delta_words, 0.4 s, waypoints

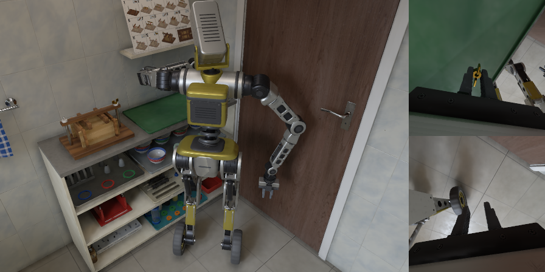R 364 1278 1308, 0 100 0, 99 0 -17, 30. L -62 837 1724, 0 100 0, 79 0 -62, 16. Base. Camera 1743, 0 55 84, 100 0 0

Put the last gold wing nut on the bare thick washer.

R right 0 L right 0 close 16 B500500615
